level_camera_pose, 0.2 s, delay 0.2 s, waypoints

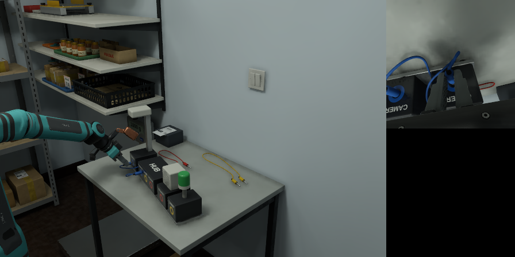R -328 761 1440, 52 80 28, -48 0 88, 12. Base. Camera 816, -1 38 92, 100 2 0
R418690610552580528452500588012 B500500500

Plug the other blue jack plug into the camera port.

R422690613553580528452501588000
